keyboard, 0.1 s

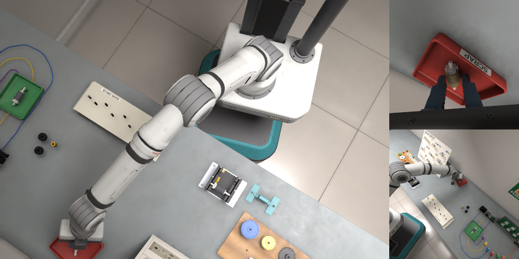R -337 1142 -95, -34 85 -40, 94 34 -7, 24. Camera 1169, 0 98 21, 100 0 0

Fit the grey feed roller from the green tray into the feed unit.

> d1 r4 w1
